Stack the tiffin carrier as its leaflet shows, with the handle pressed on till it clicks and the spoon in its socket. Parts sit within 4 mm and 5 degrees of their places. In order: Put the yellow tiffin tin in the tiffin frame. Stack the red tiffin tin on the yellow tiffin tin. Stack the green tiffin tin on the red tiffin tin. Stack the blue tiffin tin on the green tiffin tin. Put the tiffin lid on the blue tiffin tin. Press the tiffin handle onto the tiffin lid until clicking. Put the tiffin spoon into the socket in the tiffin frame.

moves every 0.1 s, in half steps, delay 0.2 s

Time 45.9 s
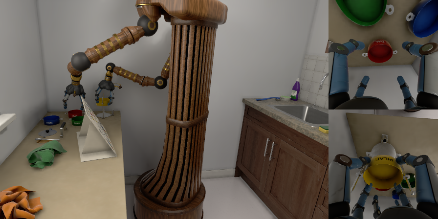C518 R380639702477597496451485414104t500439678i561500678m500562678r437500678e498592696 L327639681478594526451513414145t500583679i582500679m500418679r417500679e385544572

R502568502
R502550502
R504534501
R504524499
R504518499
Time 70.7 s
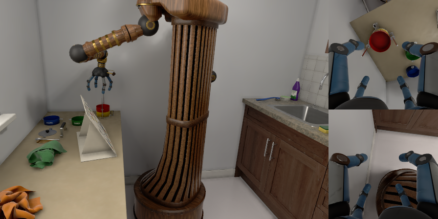C518 R565707727555582515466538414126t500427679i573500679m500573679r427500679e603581735 L372611697488599503554509416145t500583678i582500678m500418678r418500679e374535592

L450524460503536504500e504480455
L456524461503536506500
L460524459501534506500
L463524456501534506500
L469524455501534506500
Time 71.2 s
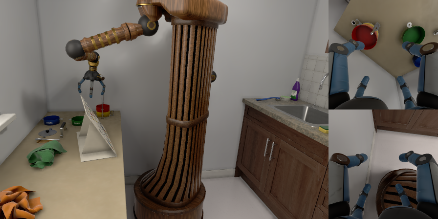C518 R565707726555582515466538414126t500427679i573500679m500573679r427500679e603581735 L360617689486599508525511404145t500583678i582500678m500418678r418500679e375528579

L475524452501534506500
L478524449501534508500e512482455
L482524446500534510500
L487526443500534510500
L491526441499534508500
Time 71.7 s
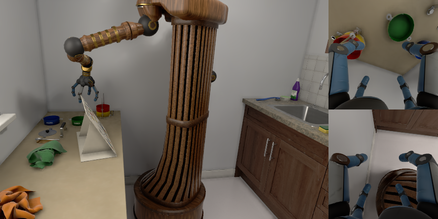C518 R565707726555582515466538414126t500427679i573500679m500573679r427500679e603581735 L350625675484598514488512402145t500583678i582500678m500418678r418500679e378524567

L495524438499534508500
L498524437500534510500
L500524435500534510500
L500524437499534508500
L500522443499530508500e515474469
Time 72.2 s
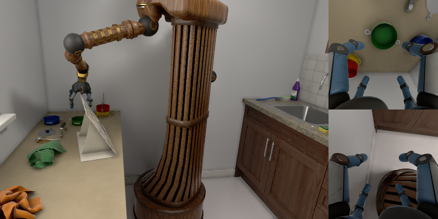C518 R565706726555582515466538414126t500427679i573500679m500573679r427500679e603581735 L347632659481596520455509411145t500583678i582500678m500418678r418500679e384520554

L501520449499526506500
L501514463499520504500
L502508475499514504500
hold
L504498497
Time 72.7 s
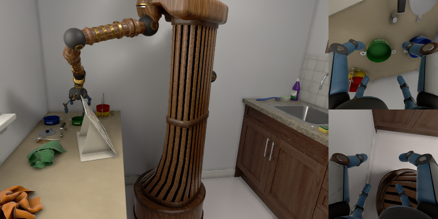C518 R565707726555582515466538414126t500427679i573500679m500573679r427500679e603581735 L346638644480595525432505427145t500583678i582500678m500418678r418500679e388513545

hold
hold
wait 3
L503498504
hold
hold
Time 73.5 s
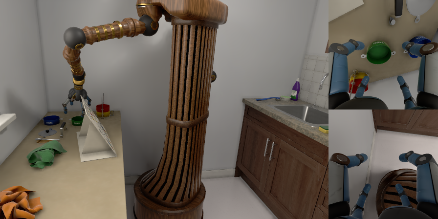C518 R565706726555582515466538414126t500427679i573500679m500573679r427500679e603581735 L346639643480595525430504429145t500583678i582500678m500418678r418500679e388513544

hold
L503508506501502496500t500493500i494500500m500506500r506500500
L501520514502502489500
L500534520501502482500m500506500
L499542527502504477500i495500500m500505500r505500500e474524548
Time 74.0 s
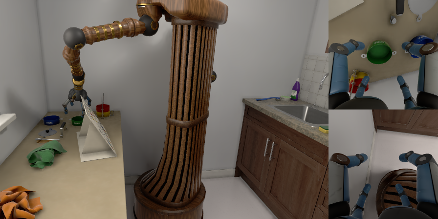C518 R565706726555582515466538414126t500427679i573500679m500573679r427500679e603581735 L347640644482595526430506429139t500579678i580500678m500420678r420500679e388513545

L498546525502504479500e494554534
L501546516501502486500
L503548507t500498500i498500500m500502500r502500500
L505548503t500494500i493500500m500508500r507500500
L502540502500500500500t500498500i500500501m500500501r501500500
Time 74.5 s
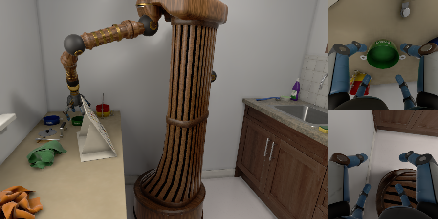C518 R565706726555582515466538414126t500427679i573500679m500573679r427500679e603581735 L346653650499596527430519431130t500576678i574500678m500426678r426500679e383521555

L500530502i501500500r499500500
L502516502m500496500
Lt500501501
Li502501500
Lt500501501
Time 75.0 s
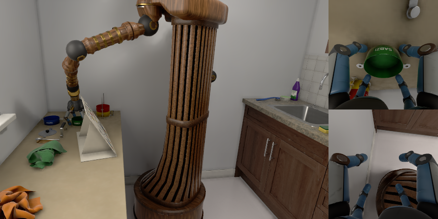C518 R565706726555582515466538414126t500427679i573500679m500573679r427500679e603581735 L346661650500596527430520431126t500573678i572499679m500427679r427500679e384529559

hold
Lt500502500i502501501
Li503501501
hold
Lt500498500i498501500m500503500r503500500
L502502500t500491500i492500500m500509500r509500500
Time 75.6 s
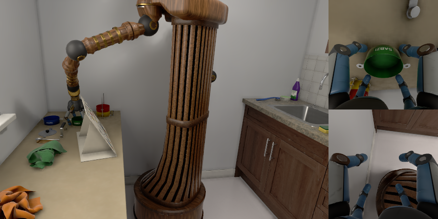C518 R565707726555582515466538414126t500427679i573500679m500573679r427500679e603581735 L346661650500596527430519431127t500573679i573500679m500426679r427500679e384529559

L502504500t500488500i488500500m500512500r512500500
Lt500489500m500511500r511500500
Lt500492499i488500499m500512499r512500499
Lt500486497i479501496m500522496r522500496
Lt500480495i469501492m500531492r531500492
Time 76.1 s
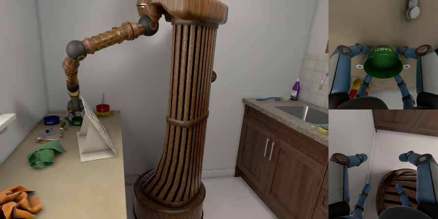C518 R565707726555582515466538414126t500427679i573500679m500573679r427500679e603581735 L346662650500596527430519431109t500564679i564500679m500435679r435500679e384529559

hold
L504496499
L504484499
L502468500500498500500
L500448500498488500500e494466487
L504436501498476498500e495460483
L504428501498470498500
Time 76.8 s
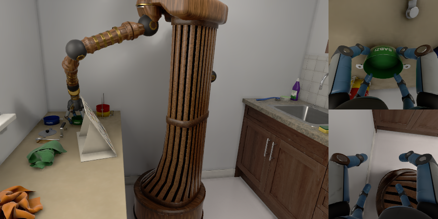C518 R565706726555582515466538414126t500427679i573500679m500573679r427500679e603581735 L346659650499596527430519431105t500563678i563500678m501437678r437500678e384527557

L505424503495466497500
L505426505495466497500
L510430510495466497500
L513434516495466497500m498529493e494474499
L518440521495466497500e491478506
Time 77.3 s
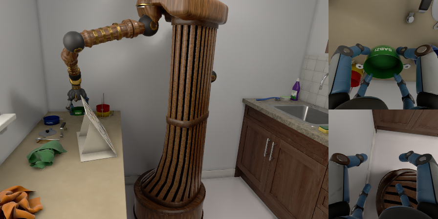C518 R565706726555582515466538414126t500427679i573500679m500573679r427500679e603581735 L347642650495597523451517415105t500563678i563500678m501437678r437500678e384517552

L523446526496466499500e491486508
L528452531498466500500e494498509
L533458537500466500500e492504514
L536462540500466502500
L539468546500466502500
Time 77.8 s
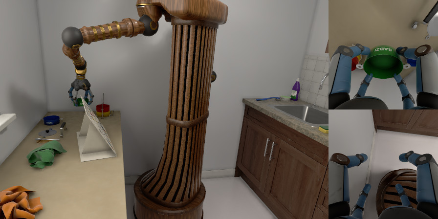C518 R565707726555582515466538414126t500427679i573500679m500573679r427500679e603581735 L350626655490598517481515403105t500563678i563500678m500438678r437501678e382513552

L544472551500466502500
L549476556498466502500
L550480560498466502500i471502493r530498493
L550482560500466502500e481534563
L551480558500466502500
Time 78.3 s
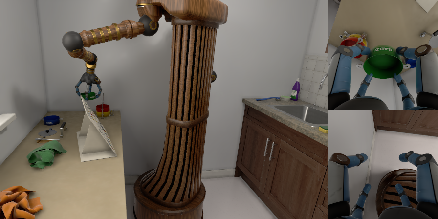C518 R565706726555582515466538414126t500427679i573500679m500573679r427500679e603581735 L362617668483598512517515403105t500563678i563500678m500438678r437501678e379519561

L554478563501466504500
L557480567500466502500
L557484567500466502500e487536596
L554488563498466502500
L546496552499466504500
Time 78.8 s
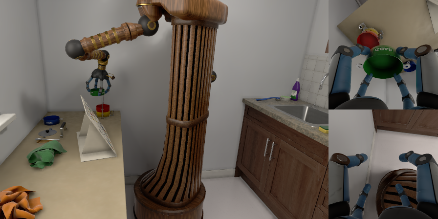C518 R565706726555582515466538414126t500427679i573500679m500573679r427500679e603581735 L375612686478597505548516414105t500563678i563500678m501437678r438500678e375530580

L536504542501466504500
L526512528503468504500
L517516515503472504500
L509514504501480504500
L504510501500490502500
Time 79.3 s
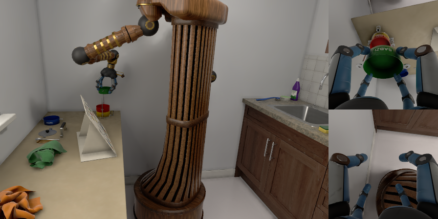C518 R565707727555583515466538414126t500427679i573500679m500573679r427500679e603581735 L386612699475597497573517434105t500563678i563500678m501437678r438500678e376540600

L502506500502496502500
hold
Lm497529492r529498492
hold
hold
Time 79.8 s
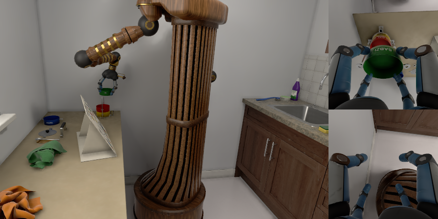C518 R565707727555582515466538414126t500427679i573500679m500573679r427500679e603581735 L387615700473596496579519442105t500563678i563500678m501437678r438500678e377544603

hold
hold
L501498496
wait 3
L490504502e497492505
L478512504
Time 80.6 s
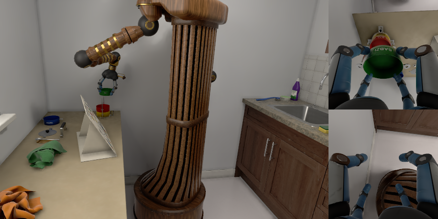C518 R565707727555582515466538414126t500427679i573500679m500573679r427500679e603581735 L387615699473596496579519442105t500563678i563500678m500438678r438500678e377544602

L470518504500502498500
L468520504502504498500
L476520504
L490520502
L498512500500500500500
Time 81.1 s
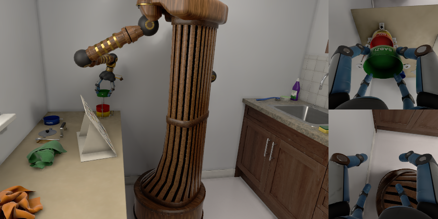C518 R565707727555582515466538414126t500427679i573500679m500573679r427500679e603581735 L381619701474597496578518441105t500563678i563500678m500438678r438500678e377543602

L500502498
hold
hold
Lm496529493
hold
hold
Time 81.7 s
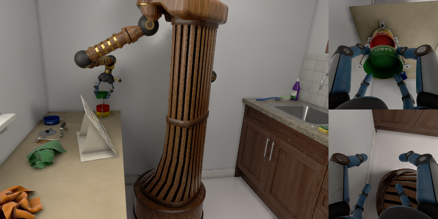C518 R565707727555582515466538414126t500427679i573500679m500573679r427500679e603581735 L379622701475597496578518440105t500563678i563500678m500438678r438500678e378544602

L502504502
L503510504
L504514501502502502500
L502518500e500502502
L502526498500500500500
L502532500
L502542500
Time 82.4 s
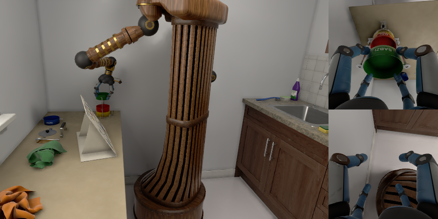C518 R565707727555583515466538414126t500427679i573500679m500573679r427500679e603581735 L379625702474597497578519440105t500563678i563500678m500438678r437500678e378545602

L502548498
L502540498
L502528498i471503492r530497492
L502522498e503504504
L502516498
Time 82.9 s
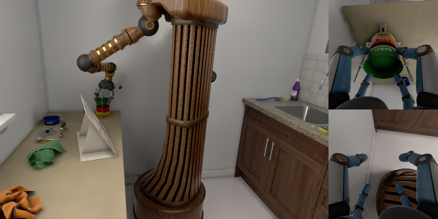C518 R565707727555582515466538414126t500427679i573500679m500573679r427500679e603581735 L379637702475597497578518440105t500563678i563500678m500438678r437500678e381550603

L502508498
hold
hold
L502502500t500490498i485502497m498515497r515499497
Lt500501500i499500500m500501500r501500500
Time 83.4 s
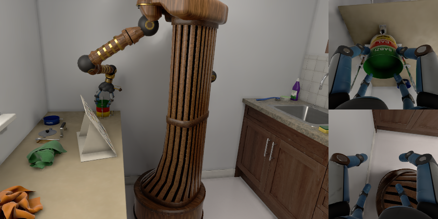C518 R565707727555582515466538414126t500427679i573500679m500573679r427500679e603581735 L379641702474597497578519440105t500563678i563500678m500438678r437500678e382551603

Li501500500m500499500r499500500
L500498498t500501500i502500500m500499500r499500500
L500482498t500502500i502500500m500498500r499500500
L502464498t500502500i502500500m500498500r498500500
L502438498t500509500i508500500m500491500r491500500
L502418500t500513500i513500500m500487500r486500500e479466498
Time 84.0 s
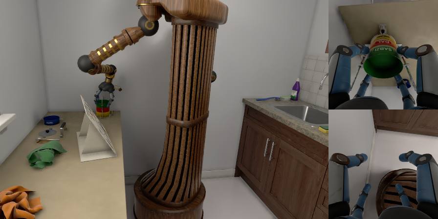C518 R565707727555582515466538414126t500427679i573500679m500573679r427500679e603581735 L379640702474597497578519440110t500565678i565500678m500435678r435500678e381551603

L502404500t500515500i516500500m500484500r484500500e476458500
L500406498498504500500e476458500
L492432491498518500500e480458490
L481464483496530499500e481458477
L461490467496534499500e486458458
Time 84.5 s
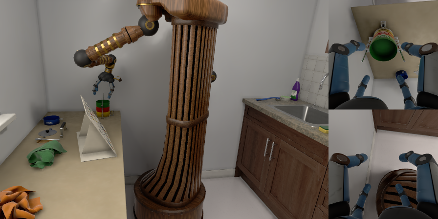C518 R565707726555582515466538414126t500427679i573500679m500573679r427500679e603581735 L379620702474597498577519440139t500580679i579500679m500421679r421500679e376542602

L443504454496536501500
L431512444496534501500
L426520439496532501500
L424522441498532500500e504466434
L429522444498534500500e504462442
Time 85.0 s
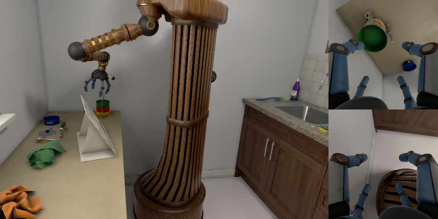C518 R565707727555582515466538414126t500427679i573500679m500573679r427500679e603581735 L369615694474596502557517419145t500583679i583500679m500417679r417500679e373531589

L431520446496536501500e504464446
L431522446496536501500e505468452
L431522446498536502500e506472458
L431520444498534502500e506472464
L432522443496534503500e505474471
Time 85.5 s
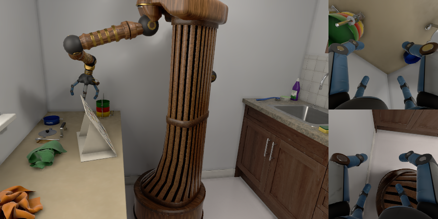C518 R565707726555582515466538414126t500427679i573500679m500573679r427500679e603581735 L346622677475597507524513404145t500583679i583500679m500417679r417500679e375522573

L431520446497536505500e505478475
L433522447497536507500e504480479
L431520446497534507500
L433522445497534507500
L431520446497536507500
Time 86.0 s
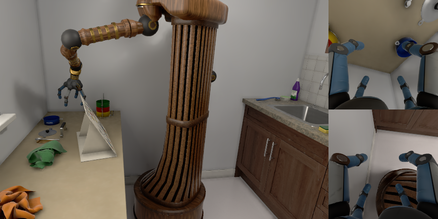C518 R565706726555582515466538414126t500427679i573500679m500573679r427500679e603581735 L329628663475596512493511401145t500583679i583500679m500417679r417500679e376515565

L433522445497536507500
L433520447497534507500
L438520451497532505500e499506506
L445516457497528505500e498508509
L460510469499522504500e499512506
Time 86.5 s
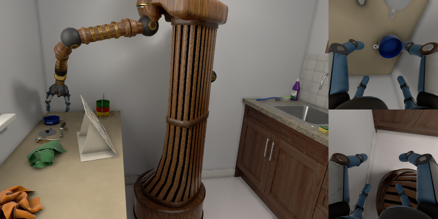C518 R565706726555582515466538414126t500427679i573500679m500573679r427500679e603581735 L307635647476595518457506410145t500583679i583500679m500417679r417500679e377513563

L476506480499514504500
L490500490
hold
L502498500500500500500
hold
